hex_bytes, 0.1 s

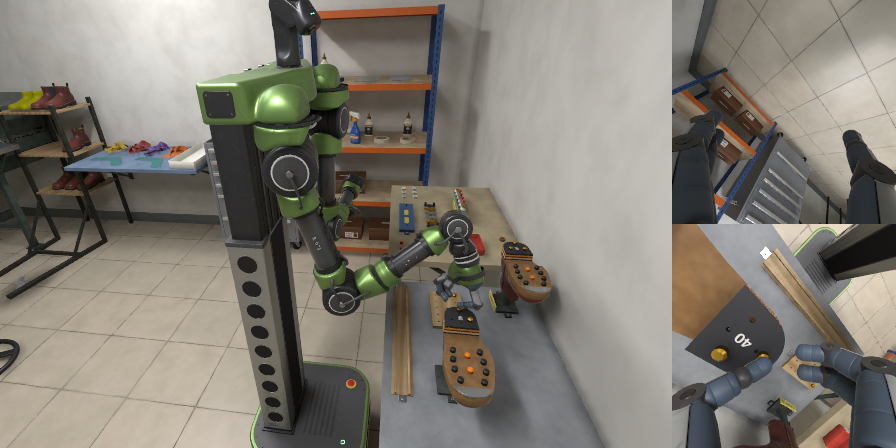R 299 676 763, -14 98 15, -66 -21 72, 23, tips 0 -20 130, 12 19 130, -12 20 131. L 19 819 1535, 6 88 47, -79 33 -52, 126, tips 0 75 145, 12 -74 147, -12 -74 147. Base. Camera 1703, -2 48 88, 100 3 0

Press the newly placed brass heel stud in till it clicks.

7C38207D283D8047D7CD28008857CA8007EF7FC8007E97F88057FB802800800800000800800800800800800800800800800800800
